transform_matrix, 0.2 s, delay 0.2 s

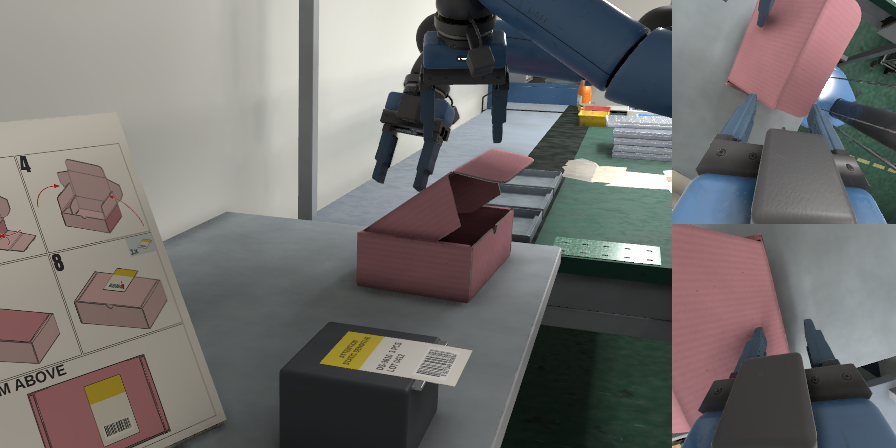R 583 -29 123, 10 42 -90, 99 -4 9, 55. L 454 96 219, 8 -36 -93, -95 -30 4, 74. Base. Camera 158 1086 358, 41 -87 -25, -90 -43 2
right matrix: -0.001 0.995 0.100 0.583 0.907 -0.042 0.419 -0.029 0.421 0.091 -0.902 0.123; gripper: 0.055
left matrix: 0.297 -0.952 0.078 0.454 -0.883 -0.304 -0.358 0.096 0.365 0.037 -0.930 0.219; gripper: 0.074
base: 0.000 0.000 0.000

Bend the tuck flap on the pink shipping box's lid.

right matrix: 0.001 0.995 0.105 0.582 0.908 -0.045 0.416 -0.029 0.419 0.095 -0.903 0.119
left matrix: 0.070 -0.988 0.139 0.460 -0.993 -0.083 -0.089 0.041 0.100 -0.132 -0.986 0.219; gripper: 0.086
